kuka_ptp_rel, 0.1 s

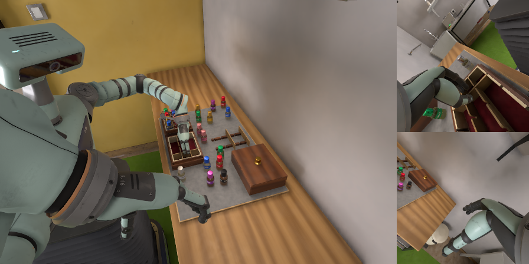R joints -36 101 101 109 150 -126 73, 336 -408 419, 0 0 -100, 100 0 0, 81, tips 13 -10 103, 18 89 104, 3 90 105. L joints 65 59 -55 114 114 -66 -15, 436 79 65, 2 -6 -100, 5 100 -6, 14, tips 13 -26 104, 17 -53 105, 4 -53 105. Torso joints 184. Base. Camera 360 -557 685, 16 75 -64, 96 -27 -7

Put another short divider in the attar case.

L: PTP_REL {A1 0.56, A2 0.26, A3 0.01, A4 -0.41, A5 -1.58, A6 0.79, A7 2.71}
